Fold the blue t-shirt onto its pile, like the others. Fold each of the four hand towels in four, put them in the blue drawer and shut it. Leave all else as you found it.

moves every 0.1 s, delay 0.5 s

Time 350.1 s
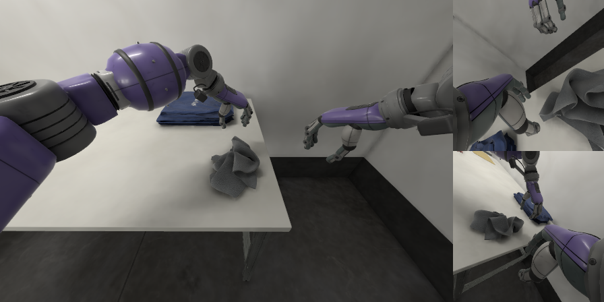C540 R558560321495600507443491582043t515518624i521576626m504576625r488577622e623529244 L509567365500598520402504480057t515489624i521417625m504417625r487417622e437527298 E500540

L502520501500498500500
L502519501500498500500
R500500500 L503520501500498499500
L503519501500498499500
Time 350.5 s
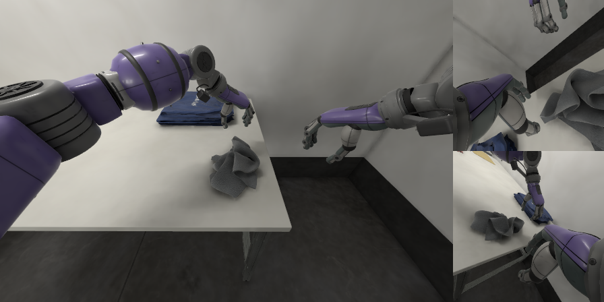C540 R558560321495600507443491582043t515518624i521576626m504576625r488577622e624529244 L509567365500598521402504479057t515489624i521417625m504417625r487417622e437527298 E500540

L502515501
L501513500500499500500
L500512500
L500512500
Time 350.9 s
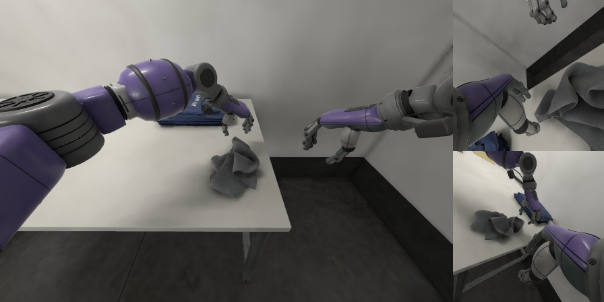C540 R558561321495600507443491582043t515518624i521576626m504576625r488577622e624530244 L510577366500598521403505476057t515489624i521417625m504417625r487417622e437532298 E500540

L501512500
L501511500
L501506500
L500502500
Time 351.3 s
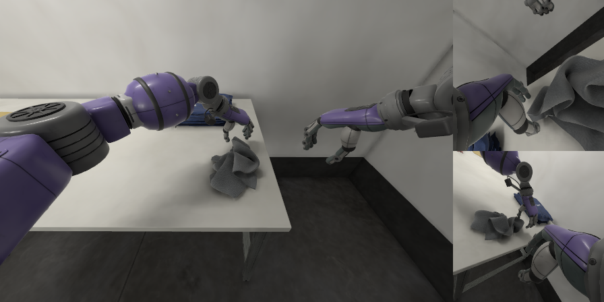C540 R558561321495600507443491582043t515518624i521576626m504576625r488577622e624530244 L511583366500598521403505474057t515489624i521417625m504417625r487417622e437535298 E500540

hold
hold
Lt500497500i500502500m500501500r500502500
Lt500493500i500504500m500502500
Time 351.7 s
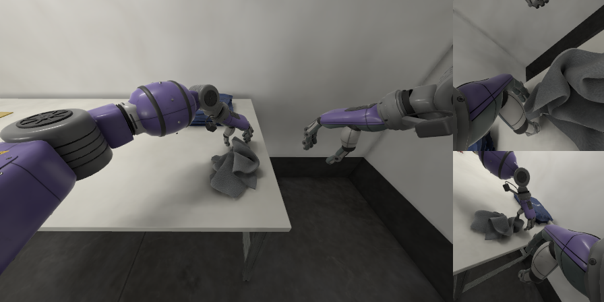C540 R558561321495600507443491582043t515518624i521576626m504576625r488577622e624530244 L511587366500598521403505475057t515489624i521417625m504417625r487417622e438538298 E500540

Lt500495500i500505500m500505500r500505500
Lt500496500i500503500m500502500
Lt501489499i499506500m500504500
Lt500499500i500501500m500501500
Lt500494500i500504500m500503500r500503500
Lt499503500i500501500
Lt499499500i500504500m500505500r500505500
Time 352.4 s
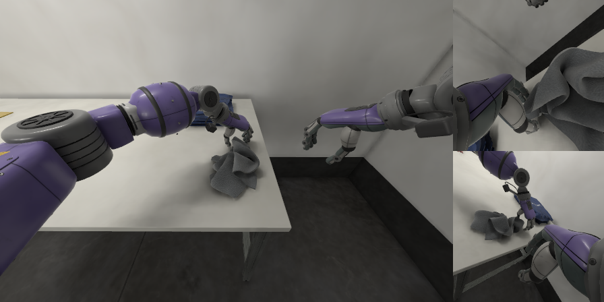C540 R558561321495600507443491582043t515518624i521576626m504576625r488577622e624530244 L511587366500598521403505475048t515484624i521421625m504420625r487420622e438538298 E500540

Lm500505500
Lt500495500m500501500
Lt500499500m500502500
Lt501496500i500502500
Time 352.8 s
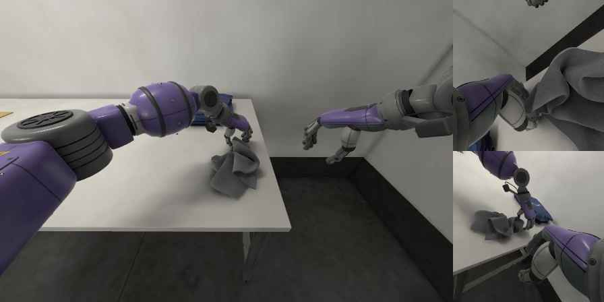C540 R558561321495600507443491582043t515518624i521576626m504576625r488577622e624530244 L511587366500598521403505474040t515479624i521425625m504423625r487423622e438538298 E500540

Lt500502500i500500501
Lt500501500r500503500
Lt500496500i500502500m500502500
Lt500499500
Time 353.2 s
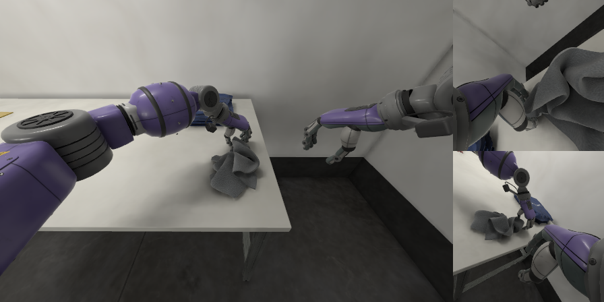C540 R558561321495600507443491582043t515518624i521576626m504576625r488577622e624530244 L511587366500598521403505474035t515478624i521428625m504427625r487427622e438538298 E500540

Lt500497500i500505499
Lt501491498i500507498m500503499
Lt500499500i500501500m500501500
Lt500494499i500502500m500502500r500506500
Lt501489497i500506499m500504499
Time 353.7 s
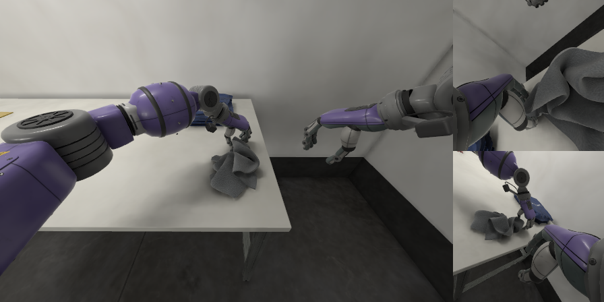C540 R558561321495600507443491582043t515518624i521576626m504576625r488577622e624530244 L511587366500598521403505474031t515475624i521429626m504429625r487430622e438538298 E500540

Lt501483494i500510497m500506498r500506500
Lt501487496r500504500
Lt501491497i499505498m500504499
Li499504499r500502500
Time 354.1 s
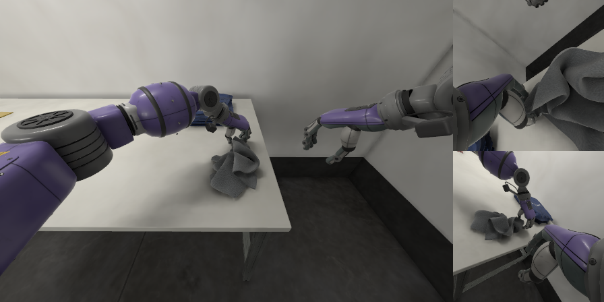C540 R558561321495600507443491582043t515518624i521576626m504576625r488577622e624530244 L511587366500598521403505474023t516471623i521434625m504431625r487430622e438538298 E500540

Lt500493498i500506499m500503500r500502500
Lr500502500
Lt501493497i500507498m500503500r500503500
Lt501492497i499508498m500503500
